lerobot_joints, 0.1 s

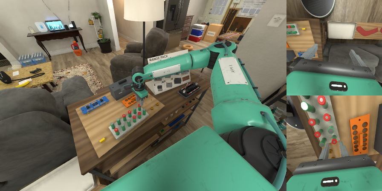R joints 102 48 -112 115 -88 74 -33, 517 -215 109, -1 1 -100, 99 15 -1, 35. L joints 151 69 -123 123 120 -100 50, 405 350 366, 0 0 -100, 0 100 0, 110. Torso joints 626. Base. Head -28 45. Camera 127 -37 599, 63 -33 -71, -46 -89 0
{"right_j1.pos": 102.0, "right_j2.pos": 47.5, "right_j3.pos": -112.3, "right_j4.pos": 114.9, "right_j5.pos": -87.8, "right_j6.pos": 74.3, "right_j7.pos": -33.2, "right_grip.pos": 31, "left_j1.pos": 150.9, "left_j2.pos": 69.1, "left_j3.pos": -123.1, "left_j4.pos": 122.8, "left_j5.pos": 119.8, "left_j6.pos": -100.4, "left_j7.pos": 50.4, "left_grip.pos": 100, "t1.pos": 625.6, "forward.pos": 0.0, "left.pos": 0.0, "turn_left.pos": 0.0, "pan.pos": -27.5, "tilt.pos": 45.0}

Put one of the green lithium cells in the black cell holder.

{"right_j1.pos": 101.2, "right_j2.pos": 47.3, "right_j3.pos": -112.6, "right_j4.pos": 114.7, "right_j5.pos": -88.5, "right_j6.pos": 73.7, "right_j7.pos": -32.9, "right_grip.pos": 31, "left_j1.pos": 150.8, "left_j2.pos": 69.0, "left_j3.pos": -123.1, "left_j4.pos": 122.8, "left_j5.pos": 119.8, "left_j6.pos": -100.4, "left_j7.pos": 50.4, "left_grip.pos": 100, "t1.pos": 625.6, "forward.pos": 0.0, "left.pos": 0.0, "turn_left.pos": 0.0, "pan.pos": -27.4, "tilt.pos": 45.0}
